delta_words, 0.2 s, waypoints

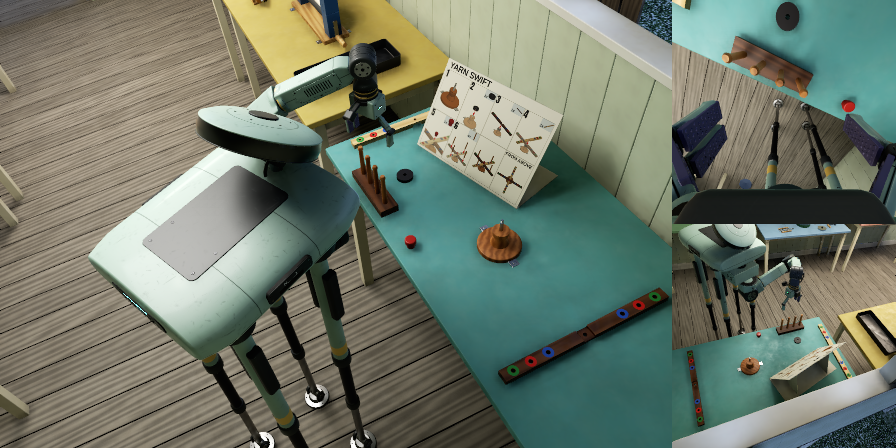R -44 1054 1220, 0 100 0, 75 0 -66, 120. Base. Camera 1317, -10 75 65, 99 14 0

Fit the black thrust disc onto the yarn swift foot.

R right 0 B512481513
